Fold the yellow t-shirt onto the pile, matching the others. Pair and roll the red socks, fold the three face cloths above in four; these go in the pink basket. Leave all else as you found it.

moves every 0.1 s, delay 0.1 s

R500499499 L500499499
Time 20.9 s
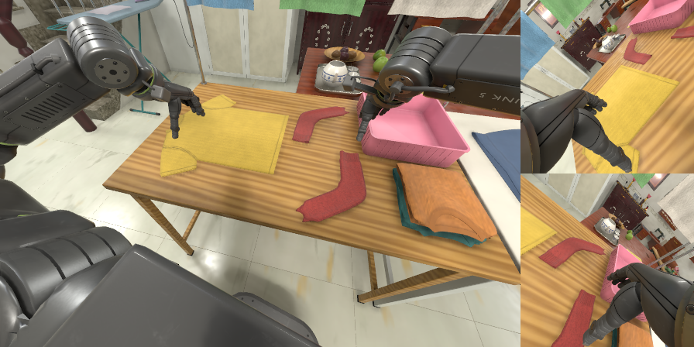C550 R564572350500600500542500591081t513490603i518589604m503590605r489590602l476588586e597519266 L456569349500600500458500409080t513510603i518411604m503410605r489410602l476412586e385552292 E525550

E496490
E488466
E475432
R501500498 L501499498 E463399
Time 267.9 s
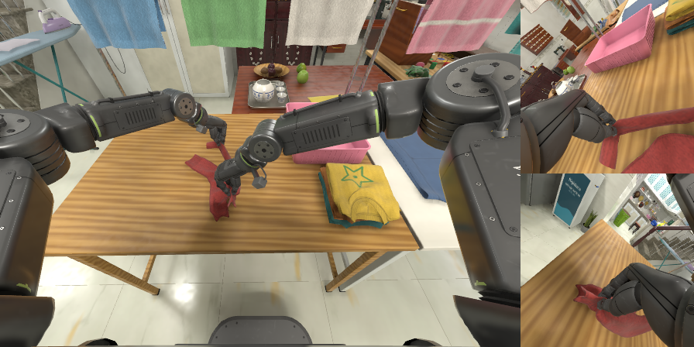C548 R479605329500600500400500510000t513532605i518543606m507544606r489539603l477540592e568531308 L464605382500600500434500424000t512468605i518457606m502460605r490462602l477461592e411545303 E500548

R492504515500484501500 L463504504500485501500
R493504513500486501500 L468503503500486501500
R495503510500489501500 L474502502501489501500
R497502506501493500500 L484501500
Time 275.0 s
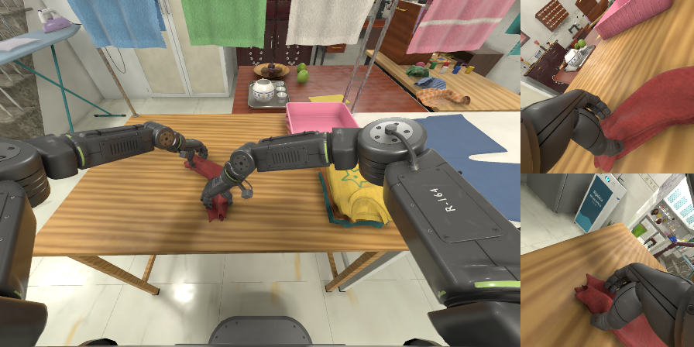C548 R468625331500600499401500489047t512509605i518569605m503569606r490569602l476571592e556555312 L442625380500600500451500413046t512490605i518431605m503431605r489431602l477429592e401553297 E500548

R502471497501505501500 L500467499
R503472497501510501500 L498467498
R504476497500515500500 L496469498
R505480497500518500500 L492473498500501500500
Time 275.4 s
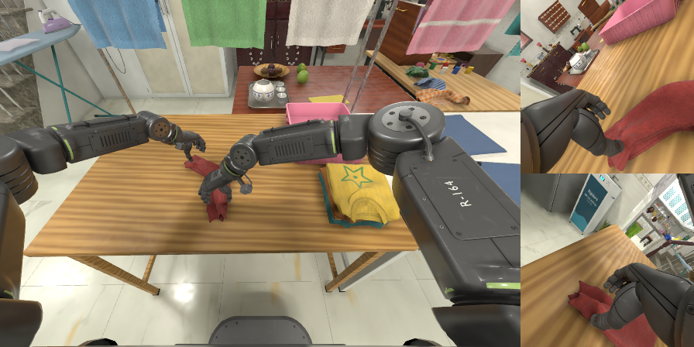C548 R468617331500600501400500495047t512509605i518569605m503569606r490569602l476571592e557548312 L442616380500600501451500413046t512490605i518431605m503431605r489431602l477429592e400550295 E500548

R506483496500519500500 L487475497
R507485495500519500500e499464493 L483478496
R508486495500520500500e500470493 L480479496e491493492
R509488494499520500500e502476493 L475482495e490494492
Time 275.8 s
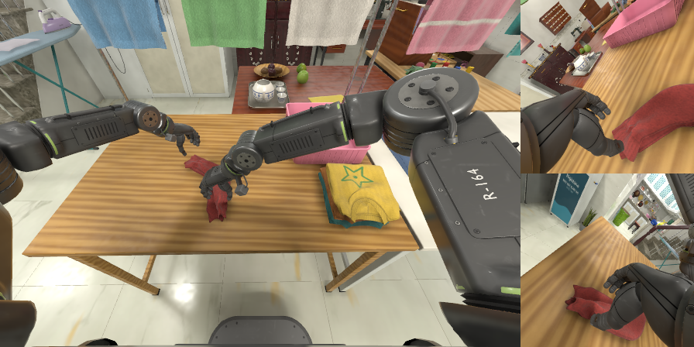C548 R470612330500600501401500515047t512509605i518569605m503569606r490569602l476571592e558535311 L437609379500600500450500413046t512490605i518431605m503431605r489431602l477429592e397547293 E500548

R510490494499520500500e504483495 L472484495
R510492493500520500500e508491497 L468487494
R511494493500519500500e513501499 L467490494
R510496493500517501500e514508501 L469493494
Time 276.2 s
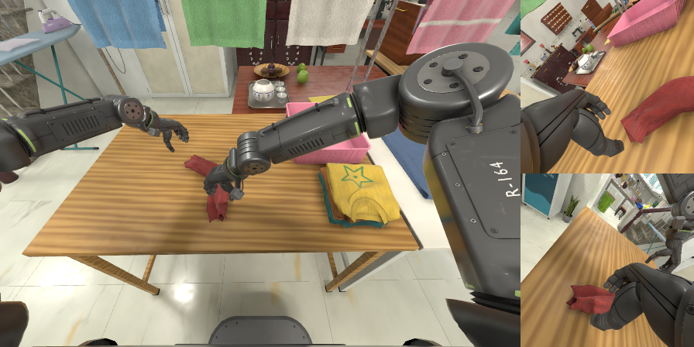C548 R473609328500600500407500536047t512509605i518569605m503569606r490569602l476571592e559528309 L429604378500600501450501413046t512490605i518431605m503431605r489431602l477429592e393545289 E500548

R509497494500514501500e513510501 L474496495
Re509508501 L483497496
hold
R502500498500502500500 L497499498
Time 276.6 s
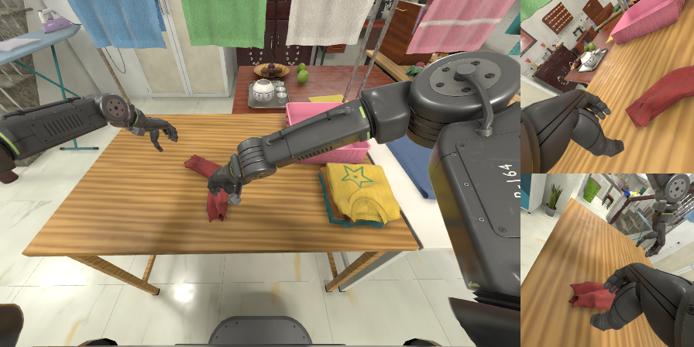C548 R475608327500600500413499549047t512509605i518569605m503569606r490569602l476571592e563530309 L421603377500600500450500413046t512490605i518431605m503431605r489431602l477429592e390546286 E500548

hold
R501500499
hold
hold
B500505500
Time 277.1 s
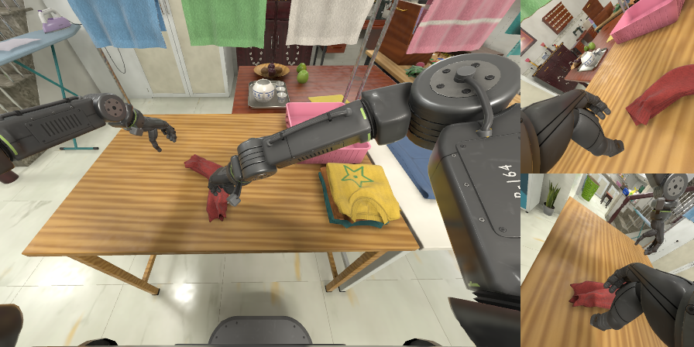C548 R475608327500600500413500550047t512509605i518569605m503569606r490569602l476571592e564531309 L420603377500600500450500413046t512490605i518431605m503431605r489431602l477429592e390546286 E500548

B500515500
B500526500
B500536500
B500545500
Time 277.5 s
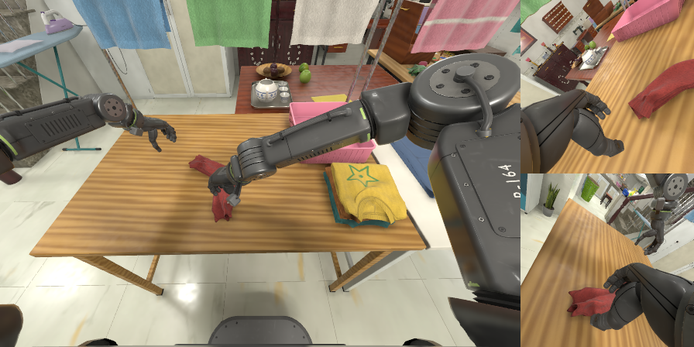C548 R475608327499600500413499550047t512509605i518569605m503569606r490569602l476571592e564531309 L420602377500600500450500413046t512490605i518431605m503431605r489431602l477429592e390546286 E500548

B500552500
B500558500
B500561500
B499564499
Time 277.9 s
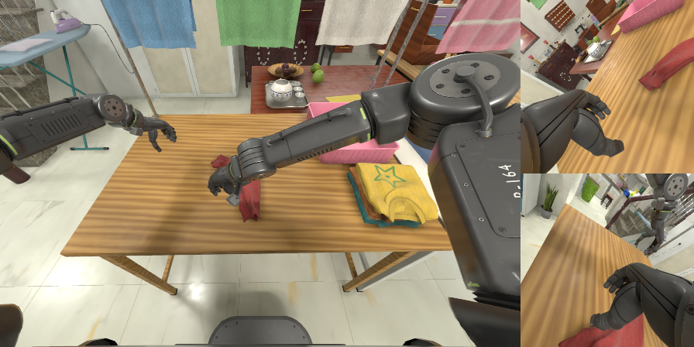C548 R475608327499600500413500550047t512509605i518569605m503569606r490569602l476571592e566531309 L420602377500600500450500413046t512490605i518431605m503431605r489431602l477429592e393546286 E500548

B499563499
B500562500
B500557500
B500552500
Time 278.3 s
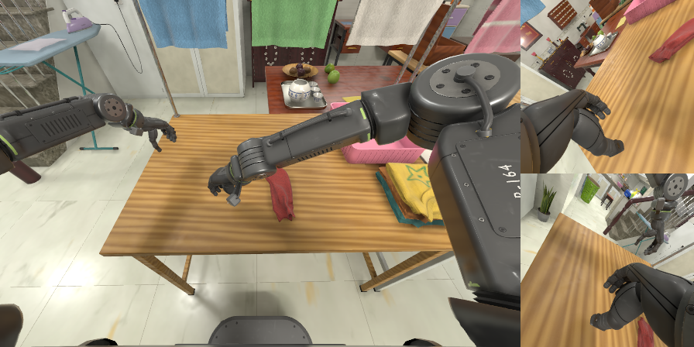C548 R475608327500600500413500550047t512509605i518569605m503569606r490569602l476571592e567531309 L420603377500600501450501413046t512490605i518431605m503431605r489431602l477429592e393546286 E500548

B500544500
B500536500
B500526500
B500515500
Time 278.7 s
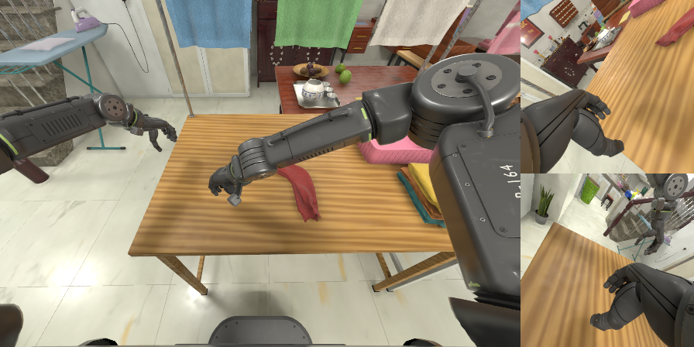C548 R476608327500600500413500550047t512509605i518569605m503569606r490569602l476571592e566531309 L421603377500600500450500413046t512490605i518431605m503431605r489431602l477429592e392546286 E500548

hold
hold
hold
hold
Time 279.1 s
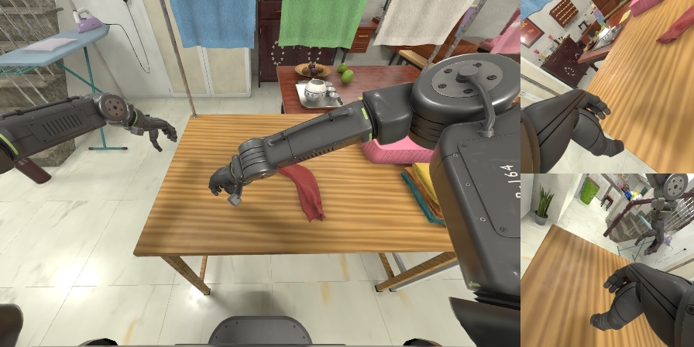C548 R476608327499600500413499550047t512509605i518569605m503569606r490569602l476571592e564531309 L420602377500600500450500413046t512490605i518431605m503431605r489431602l477429592e390546286 E500548

hold
hold
hold
hold
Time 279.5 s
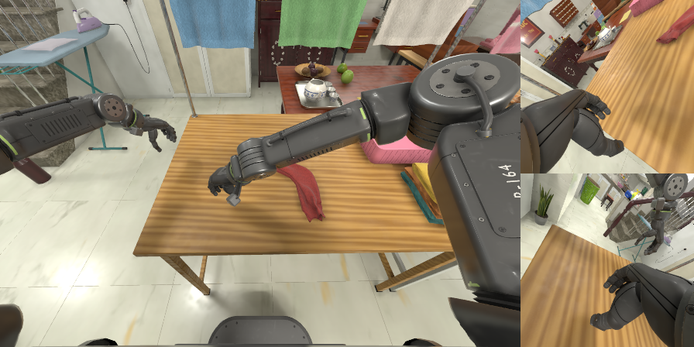C548 R475608327500600500413500550047t512509605i518569605m503569606r490569602l476571592e564531309 L420603377500600500450500413046t512490605i518431605m503431605r489431602l477429592e390546286 E500548

hold
hold
hold
R510499499500503500500i500501500m500501500r500501500l500501500
R520499499500507500500
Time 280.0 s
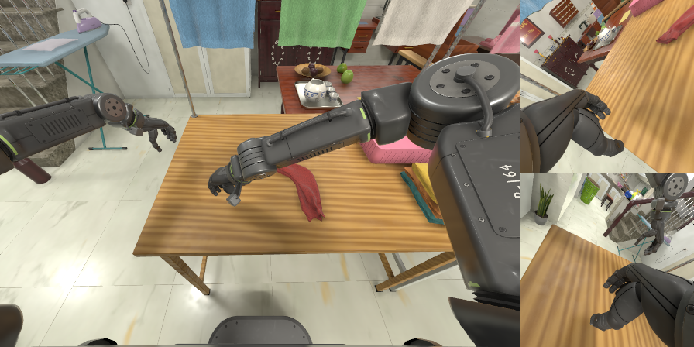C548 R475608327500600500413500550047t512509605i518569605m503569606r490569602l476571592e563531309 L420603377500600500450500413046t512490605i518431605m503431605r489431602l477429592e390546286 E500548

R535499499500513500500
R546499499500517500500
R553499499500520500500e544502488
R555499499500521500500
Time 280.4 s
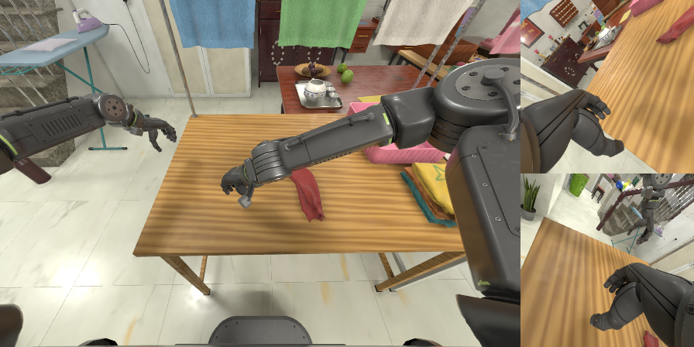C548 R486608327500600500420500561048t512509605i518569605m503570606r490570602l476572592e571532308 L420603377500600500450500413046t512490605i518431605m503431605r489431602l477429592e390546286 E500548

R555499500500522500500
R555500500500522499500
R555500500500523499500e540503481
R554500500500523499500e537503480
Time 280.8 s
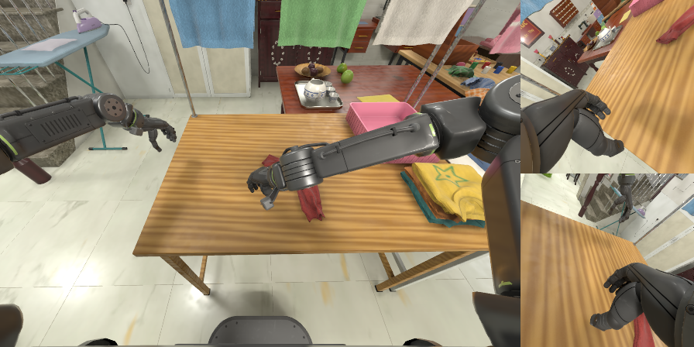C548 R502607328499600500436499577048t512509605i518569605m503570606r490570602l476572592e585533303 L420602377500600500450500413046t512490605i518431605m503431605r489431602l477429592e390546286 E500548

R554501500500523500500e536504478
R555502500500522500500e538505475
R557505501500522500500e537508473
R557509501500522499500e536511473
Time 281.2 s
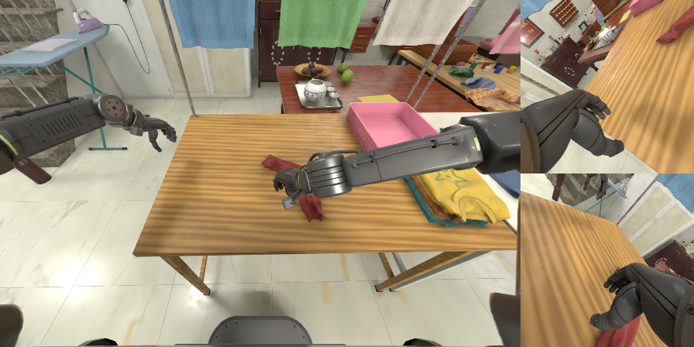C548 R519608328499600500457499590048t512509605i518569605m503570606r490570602l476572592e597534296 L420603377500600500450500413046t512490605i518431605m503431605r489431602l477429592e390546286 E500548

R555514501500522499500e531514475
R551518501500522499500
R543522502500521499500e520521484
R533526501500519500500e515527489
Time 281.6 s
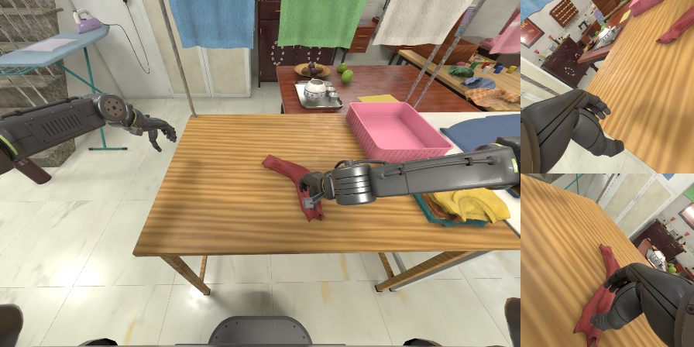C548 R535612329500600501479499598048t512509605i518569605m503570606r490570602l476572592e607538288 L420602377500600500450500413046t512490605i518431605m503431605r489431602l477429592e390546286 E500548

R522528501500515500500
R513528501500510500500
R507521500
hold
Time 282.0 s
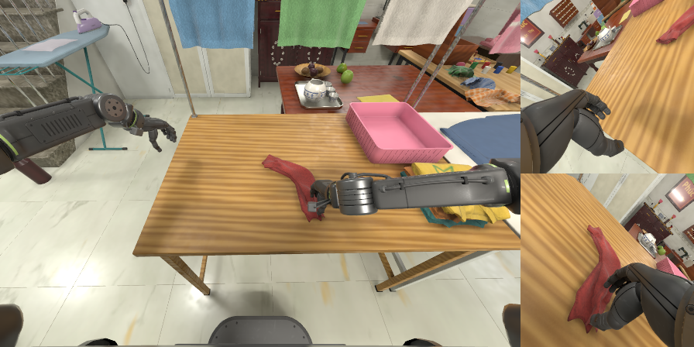C548 R542621329500600500494500600048t512509605i518569605m503570606r490570602l476572592e611546285 L420603377500600500450500413046t512490605i518431605m503431605r489431602l477429592e390546286 E500548

hold
hold
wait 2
R500501499
R500503499
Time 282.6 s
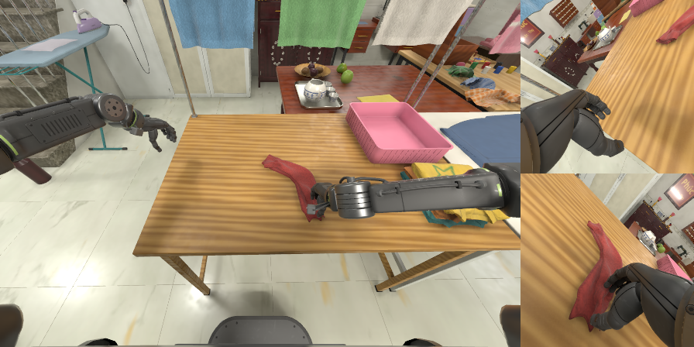C548 R543623329500600500496500600048t512509605i518569605m503570606r490570602l476572592e611548286 L420603377500600500450500413046t512490605i518431605m503431605r489431602l477429592e390546286 E500548

R500507499500501500500
R500509499
R500511499
R500512499
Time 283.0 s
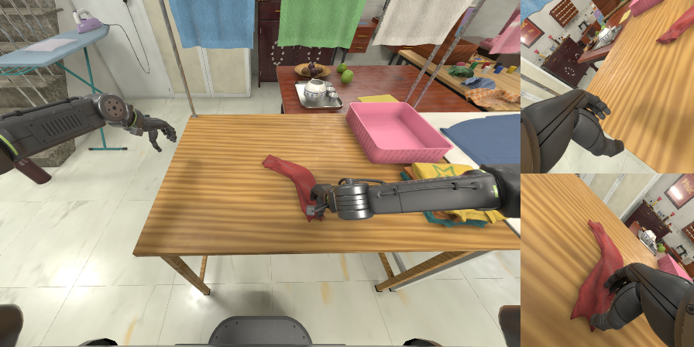C548 R543624329500600500496500600048t512509605i518569605m503570606r490570602l476572592e610549286 L420603377500600500450500413046t512490605i518431605m503431605r489431602l477429592e390546286 E500548

R500512499
R500511499
R500508499
R501505499
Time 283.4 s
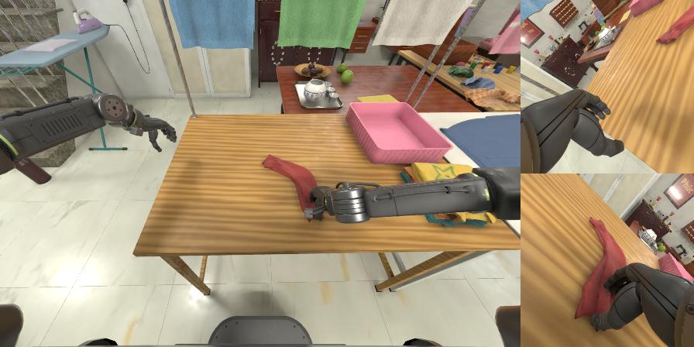C548 R542627330500600501496499600047t512509605i517569605m503569605r490570602l476572592e610551287 L420603377500600501450500413046t512490605i518431605m503431605r489431602l477429592e390546286 E500548

R501503499
R501502499t500499499
R501502499498500499500
hold
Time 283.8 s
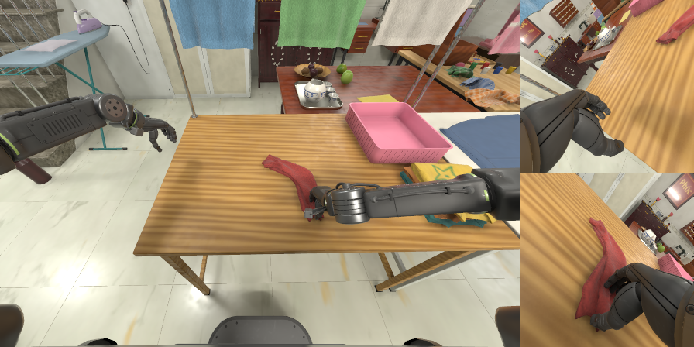C548 R542627330500600502496498600047t512509605i517569605m503569605r490570602l476572592e610551287 L420603377500600500450500413046t512490605i518431605m503431605r489431602l477429592e390546287 E500548

Rt501500500i501501500m501501500
Rt500500501
Ri501502501
Rm500501501
hold
Rm500501501
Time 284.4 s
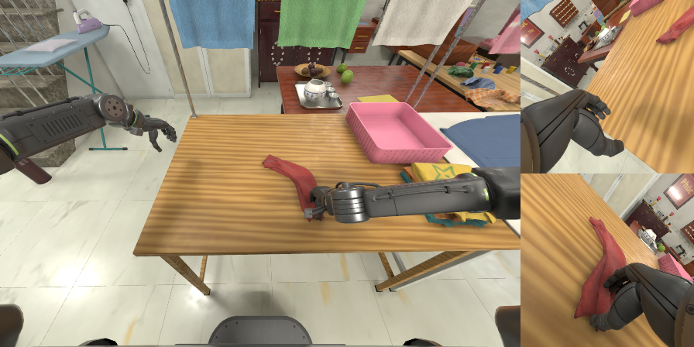C548 R543627330501600501496499600048t513509605i518569606m504570605r490570602l476572592e610551288 L420603377500600501450500413046t512490605i518431605m503431605r489431602l477429592e390546287 E500548

hold
R500503500t500504500i500496500m500495500r500495500l501494500
R500502502
R500502503t500504500i500495500m500495500r500495500l500494500
R500502503t500504500i500495500m500495500r500495500l500495500
R500502503t500504500i500494500m500495500l500495500
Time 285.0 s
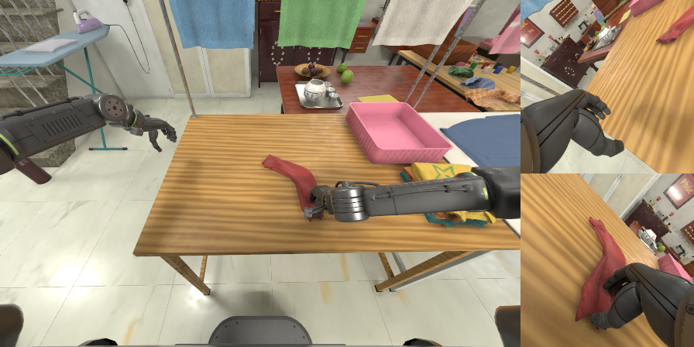C548 R542627330501600501497499600041t513512605i518566606m504566605r490566602l477566592e610551288 L420603377500600500450500413046t512490605i518431605m503431605r489431602l477429592e390546286 E500548

R500502503t500504500i500494500m500495500r500495500l500495500
R500502504t500505500i500494500m500495500r500496500l500495500
R500502504t500505500i500494500m500495500r500496500l500495500
R500502504t500506500i500494500m500495500r500496500l500495500
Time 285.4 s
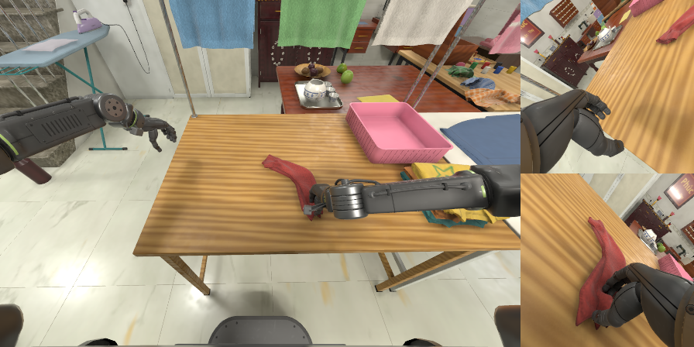C548 R542627332501600501497499600032t513516605i517560606m504560605r490560602l477560592e609551288 L420603377500600500450500413046t512490605i518431605m503431605r489431602l477429592e390546286 E500548

R500502504t500506500i500494500m500495500r500496500l500495500
Rt500506500i500494500m500495500r500496500l500495500
Rt500507500i500494500m500495500r500496500l500495500
R501503500t500507499i500493499m500495500r500496500l500495500
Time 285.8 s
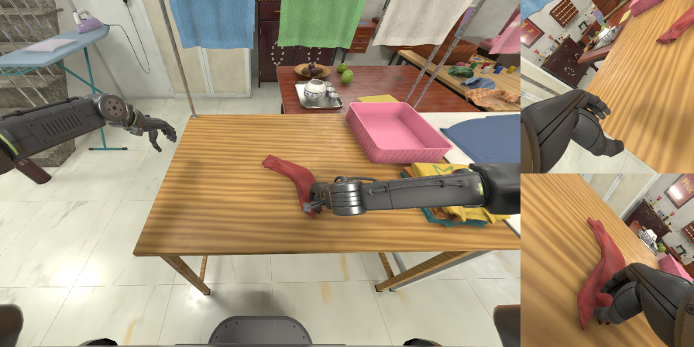C548 R542627333501600501496499600020t513521605i517554606m503554605r490555602l477553592e609550289 L420603377500600500450500413046t512490605i518431605m503431605r489431602l477429592e390546286 E500548

Rt500508499i500493499m500495500r500496500l500495500
R501502499t500508499i500493499m500494499r500496500l500495500
Ri500494500m500494500r500496500l500495500
Rt500507500i500499500m500494500r500496500l500495500
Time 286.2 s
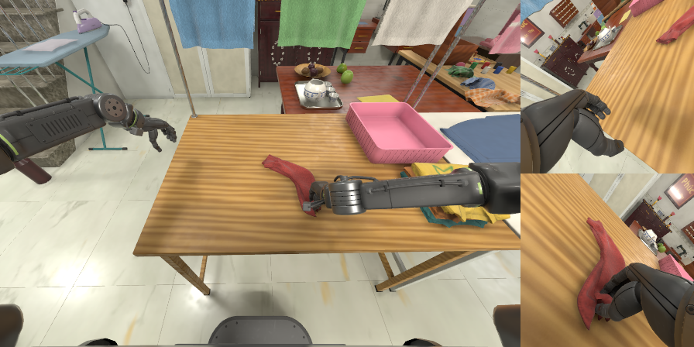C548 R542627334501600501496499600011t513526605i517549606m503549606r490550602l476547592e609550289 L420603377500600500450500413046t512490605i518431605m503431605r489431602l477429592e390546286 E500548

R501503498t500502499i500500499m500494499r500496500l501495500
Rm500493499r500495500l501496500
R501503498t500506498i500496499m500497498r500494500l501498500
R501502498t501519494i500490497m501495497r500494500
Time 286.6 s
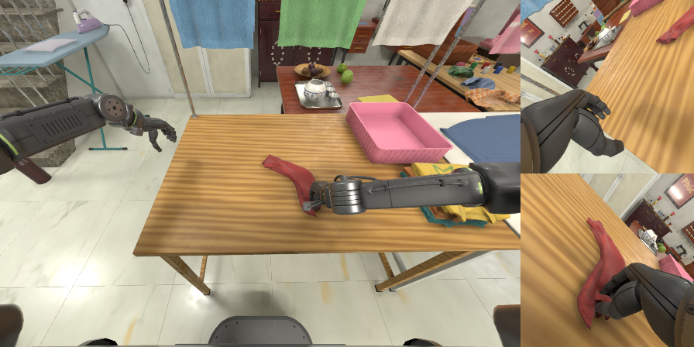C548 R542627334501600500496500600008t513527605i517549606m503545606r490545602l477541592e609550289 L420603377500600500450500413046t512490605i518431605m503431605r489431602l477429592e390546286 E500548

Rt502530488i499484494m501493495
Rt503535483i499481492m501490495
hold
hold
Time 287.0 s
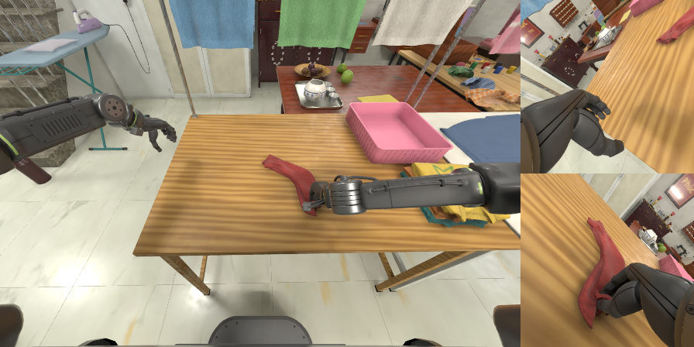C548 R542627334501600500496500600002t513532604i516548606m503546606r490540602l477541592e609550289 L420603377500600500450500413046t512490605i518431605m503431605r489431602l477429592e390546286 E500548

Ri500480491r500499500
hold
Rt504532482m501489494l500499500
Rr500499500
R500500499
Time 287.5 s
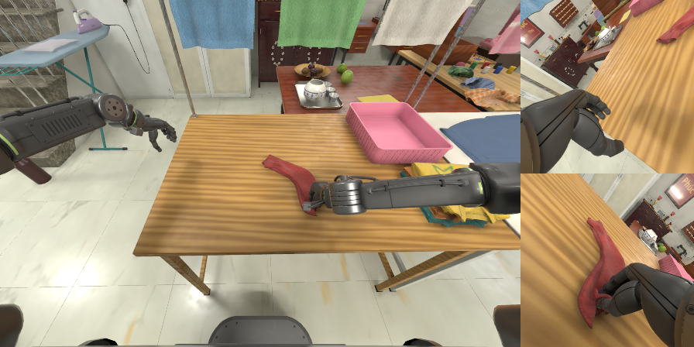C548 R542627334501600500496500600001t515532605i519547606m504546606r490539602l477540592e609550289 L420603377500600500450500413046t512490605i518431605m503431605r489431602l477429592e390546286 E500548

R500498500
R501496501
R501493503499500501500
R501488505
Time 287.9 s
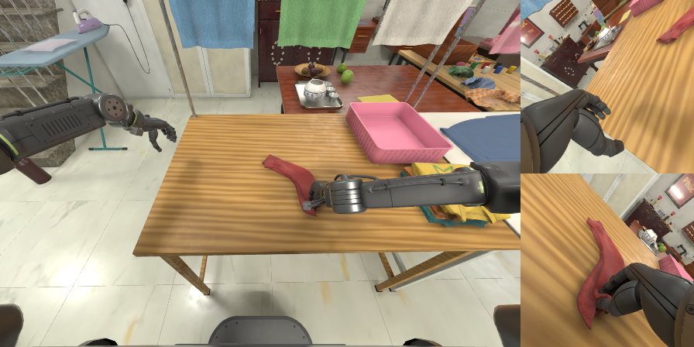C548 R542626334501600500496500600001t515533605i520547606m504546606r490539602l477540592e609550288 L420603377500600500450500413046t512490605i518431605m503431605r489431602l477429592e390546286 E500548

R501486508497500501500
R500485511494499500500
R499487512493499500500
R499490511493500500500
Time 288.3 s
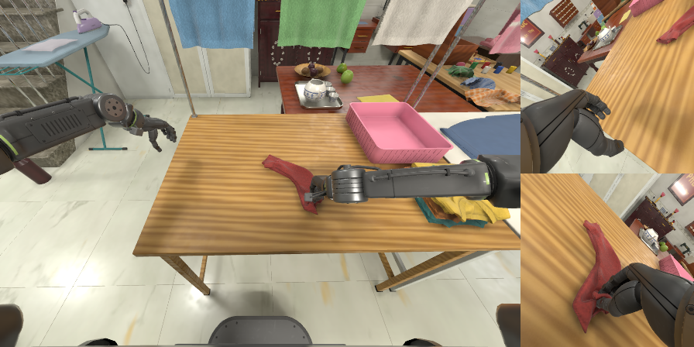C548 R542622336500600496496504600001t515533604i520547606m504545606r490539602l477540592e609548288 L420602377500600500450500413046t512490605i518431605m503431605r489431602l477429592e390546286 E500548

R500493507
R500496504
hold
hold
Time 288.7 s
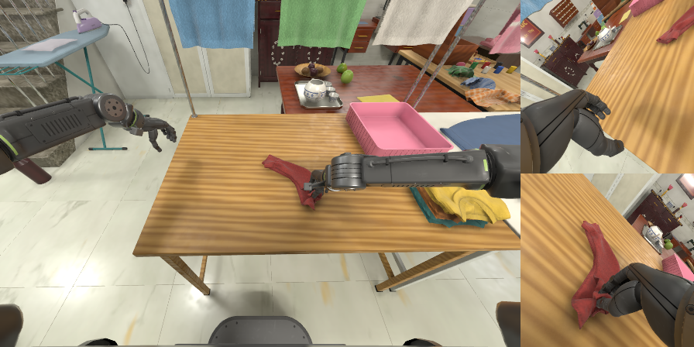C548 R542620339500600491496509600001t515533604i520547606m504545606r490539602l477540592e607545289 L420603377500600500450500413046t512490605i518431605m503431605r489431602l477429592e390546286 E500548

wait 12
R500499501498500500500
R500499503495499500500
R500500507492499500500
R499500510489499500500e487492511
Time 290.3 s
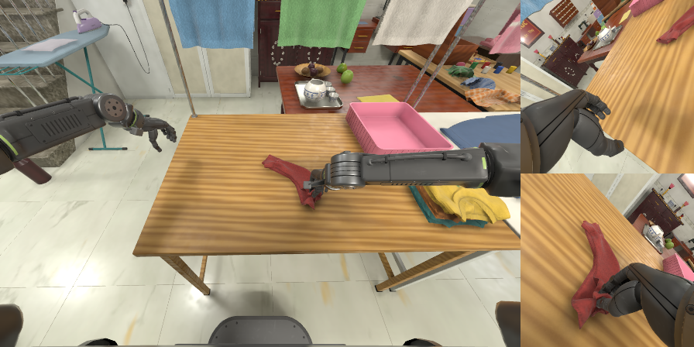C548 R542620339500599489496511599001t515533604i520547606m504545605r490539602l477540592e607545290 L420603377500600500450500413046t512490605i518431605m503431605r489431602l477429592e390546286 E500548

R499500511487500499500
R498500512486500499500
R499500511486500499500t502531483
R499500511486500499500
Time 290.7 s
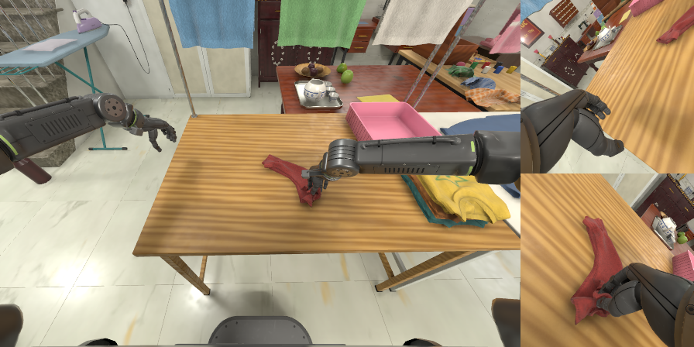C548 R542620342501597477496523597000t515533604i520547606m504544605r490539602l477540592e603542293 L420602377500600500450500413046t512490605i518431605m503431605r489431602l477429592e390546286 E500548

R499501510486500500500
R498501510486500500500
R498502509486500500500
R498504509486500499500
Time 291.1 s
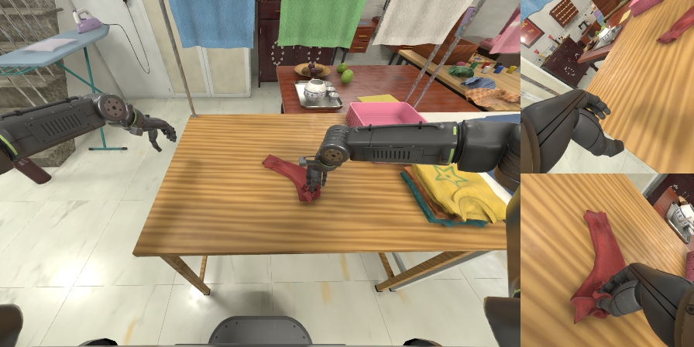C548 R541620345501593462496538592000t515533604i520547606m504544605r490539602l477540592e598543297 L420602377500600500450500413046t512490605i518431605m503431605r489431602l477429592e390546286 E500548

R499505508486500499500
R498505508487500500500
R499505506488500500500m500491496
R499504504490500500500
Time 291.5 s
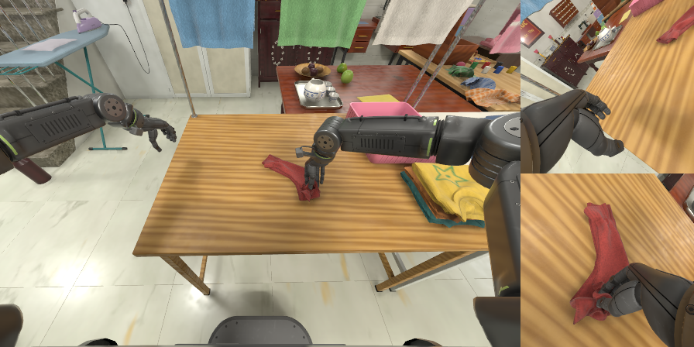C548 R541622348502586449496552586000t515533604i520547606m504544605r490539602l477540592e593545301 L420602377500600500450500413046t512490605i518431605m503431605r489431602l477429592e390546286 E500548

hold
hold
hold
hold
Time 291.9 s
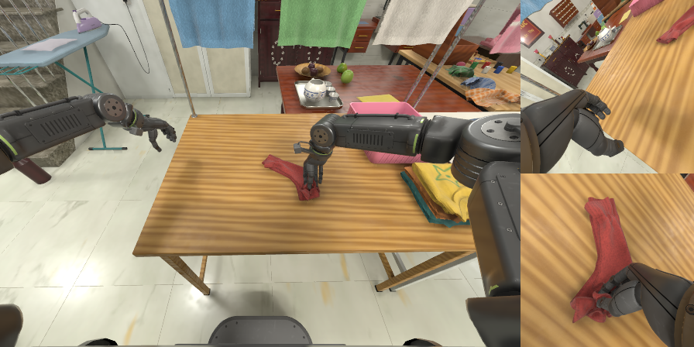C548 R540623349502581441496559581000t515533604i520547606m503542605r490539602l477540592e589547303 L420602377500600500450500413046t512490605i518431605m503431605r489431602l477429592e390546286 E500548

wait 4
R501497500t502527486i497484493m501495497r499502500l499502501
R501495501t499508496i498498498m501507500r499512502l497513502
R501493502501500500500t498486500i498514500m500519501r498524501l498523501
R501493502t498476501i495517500m501521501r500525500l500524500
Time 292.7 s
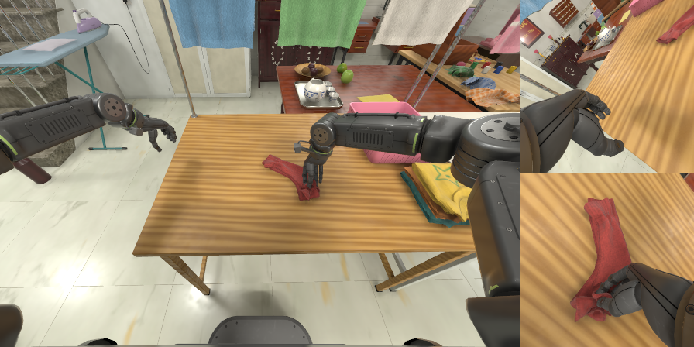C548 R541622349502581441497559581000t514534604i522548606m503547605r489545603l475547594e589547303 L420602377500600500450500413046t512490605i518431605m503431605r489431602l477429592e390546286 E500548

R501493501502500500500t499473501i497519499m501517500l502515499
R501493501503500500500t499485500m501511499r501510499l501507499
R500493501504500500500t500495500i499506500r501504499l502505498e501494499
R500493501504500500500m500502500l501504499e500492499
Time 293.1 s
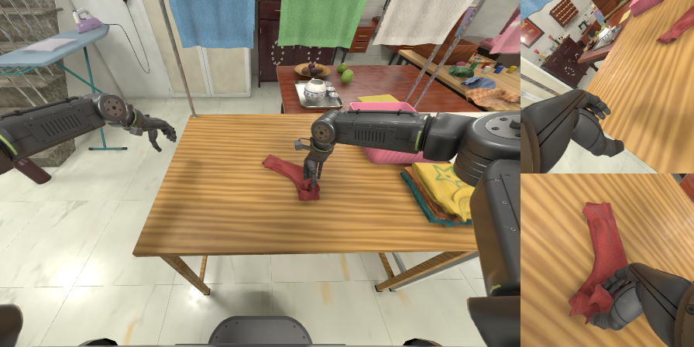C548 R541620350502582443497557582045t512509605i518568605m504567605r489567603l476567593e590546303 L420602377500600500450500413046t512490605i518431605m503431605r489431602l477429592e390546286 E500548

R500494500504500500500t500501500e501495499
R500494500e501497499
R500494500503500500500e502496498
R501494500503500500500
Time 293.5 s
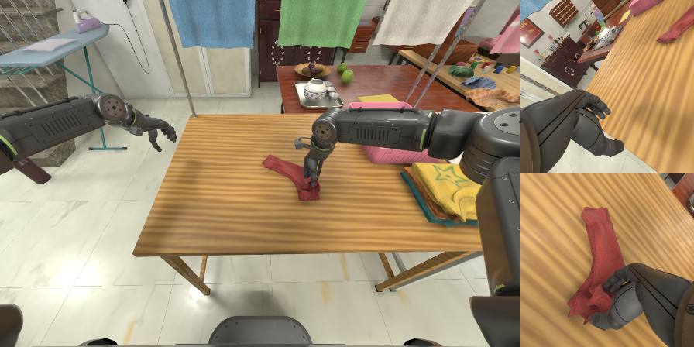C548 R541618350502584446497554584046t513510605i518569606m504568605r490568602l477570592e590544302 L420603377500600500450500413046t512490605i518431605m503431605r489431602l477429592e390546286 E500548

R501495499504500500500
R501495499
hold
hold
